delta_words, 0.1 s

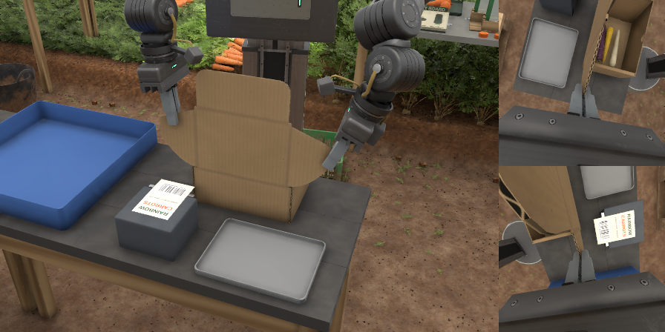R -147 474 905, 13 99 -8, -35 -3 -94, 2. L 154 505 794, -39 91 11, 32 3 95, 2. Base. Camera 671, 0 55 84, 100 -1 0

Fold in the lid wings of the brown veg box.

R right 2 away 4 cw 5 close 2 L right 1 away 7 ccw 5 close 1 B500500500
